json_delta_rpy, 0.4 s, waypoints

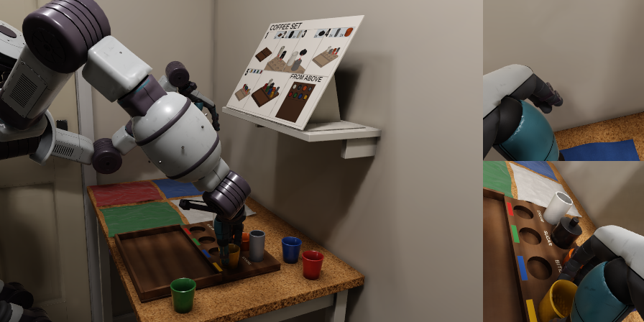R 451 -684 63, 9 6 -99, 82 56 11, 48, tips 21 22 153, 30 90 154, 6 90 154. L 839 -112 263, 0 0 -100, -100 0 0, 119, tips 21 13 152, 30 -130 154, 6 -130 154. Base. Camera -231 -1388 570, 69 68 -26, 71 -71 4

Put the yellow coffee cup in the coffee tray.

{"right": {"position": {"x": -0.2, "y": 0.2, "z": 0.6}, "rotation": {"roll": -0.2, "pitch": 0.3, "yaw": 0.0}, "grip": 0.42, "thumb": {"thumb_x": 0.0, "thumb_y": -1.1, "thumb_z": 0.0}, "index": {"index_x": 0.1, "index_y": 1.0, "index_z": 0.0}, "middle": {"middle_x": 0.0, "middle_y": 1.0, "middle_z": 0.0}}, "left": {"position": {"x": -0.1, "y": 0.2, "z": 0.1}}}
